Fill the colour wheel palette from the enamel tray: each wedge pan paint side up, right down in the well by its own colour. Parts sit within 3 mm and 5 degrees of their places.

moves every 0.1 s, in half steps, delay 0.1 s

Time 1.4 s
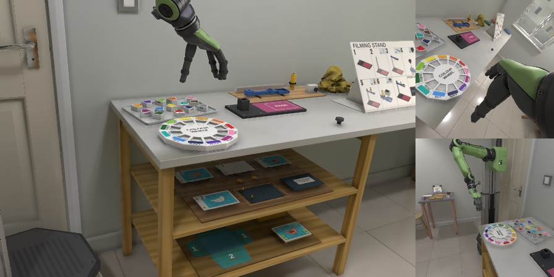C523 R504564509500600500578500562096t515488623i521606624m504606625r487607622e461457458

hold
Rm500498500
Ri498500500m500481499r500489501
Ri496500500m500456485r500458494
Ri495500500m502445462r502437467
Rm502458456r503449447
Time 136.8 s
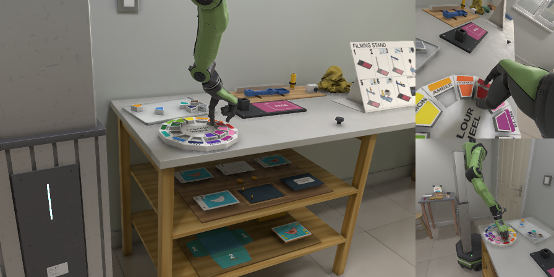C523 R520612566493599513589500546027t515517624i515576626m506544574r490540565e506505507

R452484584506512483500
R445488593503516483500
R444488595500520486500
R445486593496520490500
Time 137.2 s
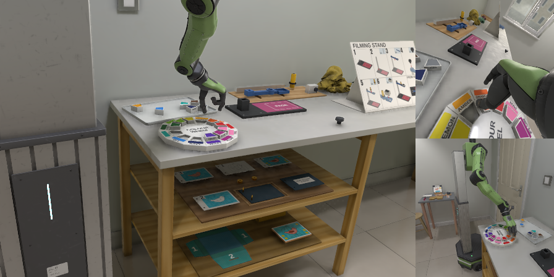C523 R511609584505599516592489537027t515517624i515576626m506544574r490540566e497517514

R446478592493520493500
R449470589492520494500
R451462588490522498500
R452454584489522503500
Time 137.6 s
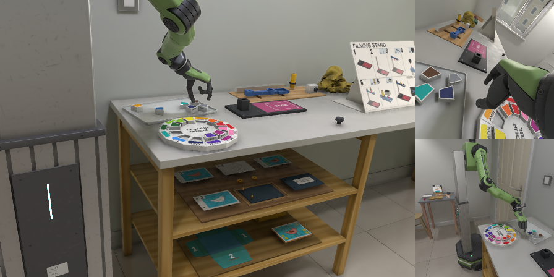C523 R500604603512599509596486523027t515517624i515576626m506544574r490540566e481527530

R452448581489522505500
R455440578487520507500
R460434571487520510500
R467442553490516510500
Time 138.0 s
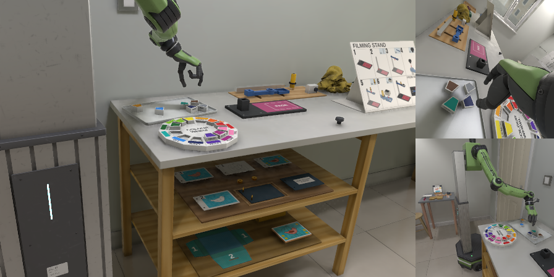C523 R490593619509600498599492509027t515517624i515576626m506544574r490540566e467524549

R476456536491512508500
R487474518494508505500
R494486508
R497494503
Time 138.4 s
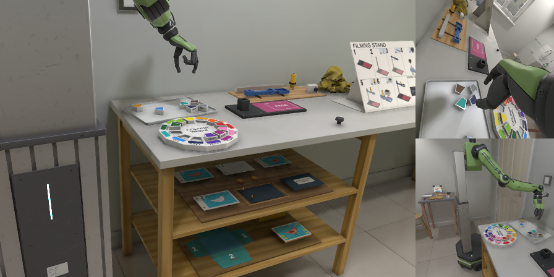C523 R485585626502600492600498501027t515517624i515576626m506544574r490540566e462520557

hold
R500500500500500500500
hold
hold
hold
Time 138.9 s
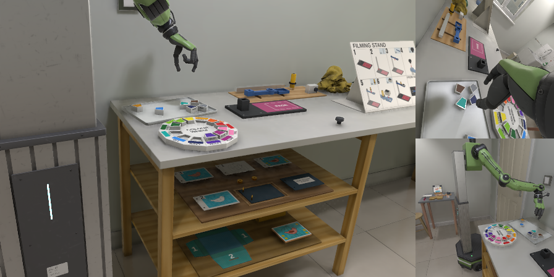C523 R485585626502600492600498501027t515517624i515576626m506544574r490540566e462520557

R500508500e500508500
R500522500e500522500
R500536500e500536500
R499548501e499544499
R500558500e497548500
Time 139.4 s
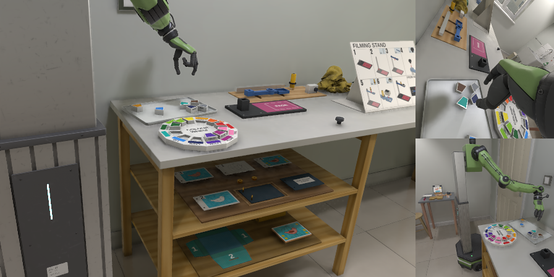C523 R485592626502600492600498501027t515517624i515576626m506544574r490540566e461527557

R499554501e497546500
R499548501e500546500
R500544500e500544500
R500544500e501544499
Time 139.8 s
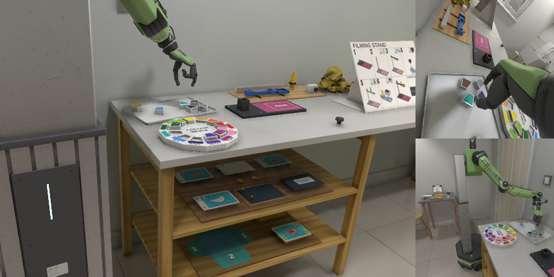C523 R485602626502600492600498501027t515517624i515576626m506544574r490540566e461537557

R500544500e500544500
R500542500e501544499
R500534500e503544500
R499520501e503528500
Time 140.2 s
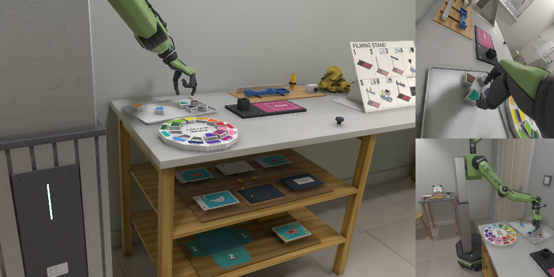C523 R485611626502600492600498501027t515517624i515576626m506544574r490540566e462547557

hold
R500498500
hold
hold
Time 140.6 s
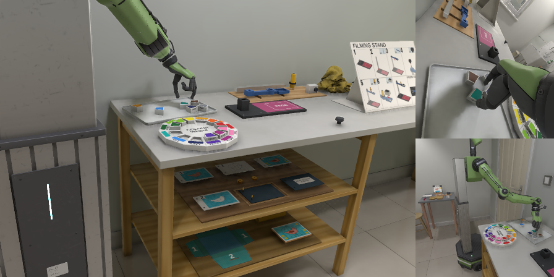C523 R485612626502600492600498501027t515517624i515576626m506544574r490540566e462548557

hold
R500516500501500501500
R500528497503500503500
R499530499504498502500
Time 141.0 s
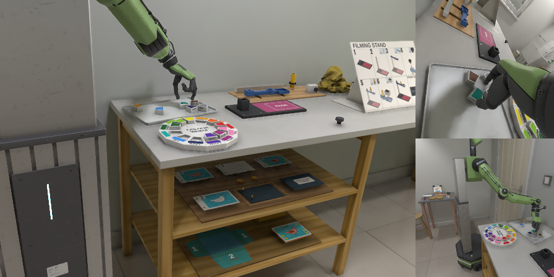C523 R485615626501600493600499501027t515517624i515576626m506544574r490540566e461548557

R500524500504498502500
R501518499
R500510500501500501500t500504500i500495500
R500506500t500508500i500492500
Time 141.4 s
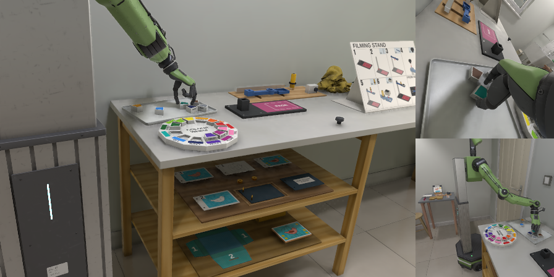C523 R485619626500600495600500502026t515518624i515575626m506544574r490540566e460549556

Rt500505499i501495499
Rt500502500i500497500
Ri500498500
Rt500506499i500492499m500500499r500500499
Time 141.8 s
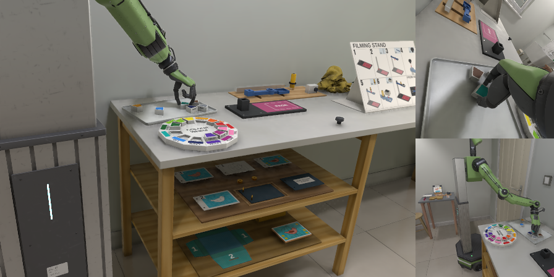C523 R485620626500600495600500502019t515522624i515570626m506544574r490540566e460549556

Rt500511498i501487497m500500497r500500497
Rt501514497i502486496
Rm500500497r500500497
Rt501515497i502487497m500500497r500500497
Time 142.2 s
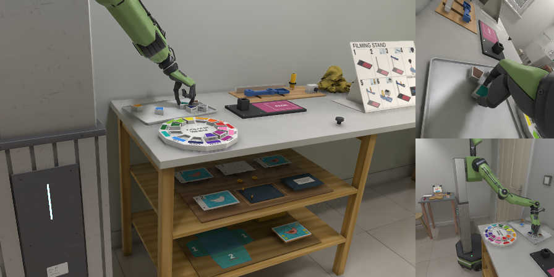C523 R485620626500600495600500502017t515523624i516567625m506544571r490540563e460549556

R499490499m500500497e501490499
R500474500m500500497r500500497e501476499
R500462500e501464499
R499464499t501513497m500500497r500501497e501464499
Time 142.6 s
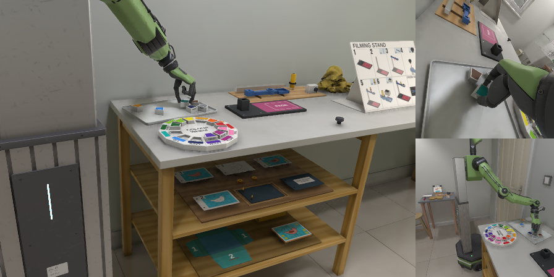C523 R485615626500600495600500502017t515524624i516568625m506544567r490541559e460545556

R499476499e500476497
Rm500500497r500501498
hold
hold
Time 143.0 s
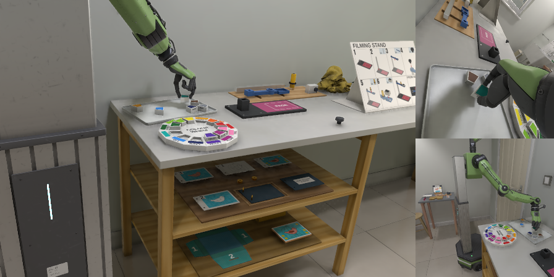C523 R485612626500600495600500502017t515524624i516568625m506544564r490542557e460542556

Rt502514497m500501499r500501499
hold
R499494499501498499500
R499486493502496496500
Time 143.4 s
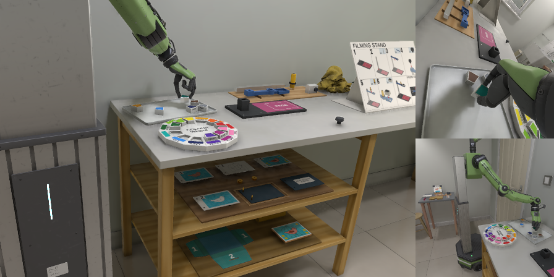C523 R485612626501600495600500503017t516524624i516568625m506545563r490543556e461542556

R496482482502494493500
R492480469502492490500
R489484456503490489500
R489492445503488489500
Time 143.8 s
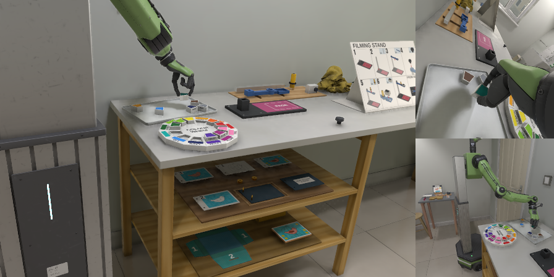C523 R484608620508600497599492508017t516524624i516568625m506545563r490543556e468546547

R491500435502486490500
R491502429503486492500
R490502422503484492500
R491500412503484494500
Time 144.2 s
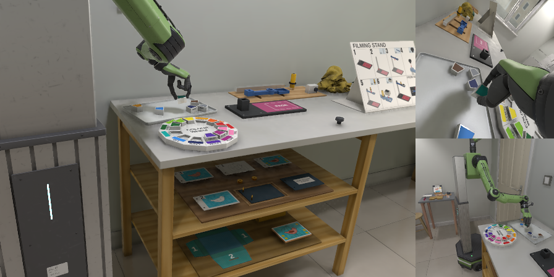C523 R482608605515599501597485519017t516524624i516568625m506545563r490543556e479548533

R491500404502484496500
R493502399501482499500
R497502398500482500500
R499502397499484501500
